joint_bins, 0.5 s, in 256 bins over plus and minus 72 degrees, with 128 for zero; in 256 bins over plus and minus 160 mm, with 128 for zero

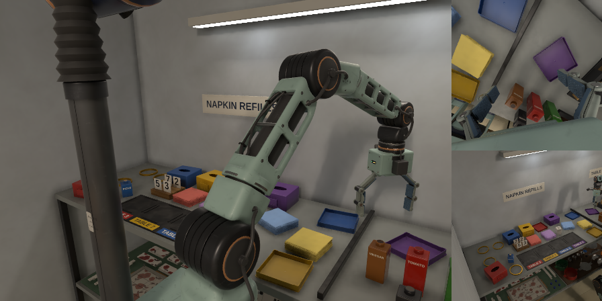R joints 10 38 -9 76 6 66 -66, 587 -157 140, -1 0 -100, 73 -69 -1, 138. Torso joints 337. Base. Camera -328 -294 562, 77 58 -27, 59 -80 -3

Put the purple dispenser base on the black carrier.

141 161 135 83 124 139 95 255 128 128 128 128
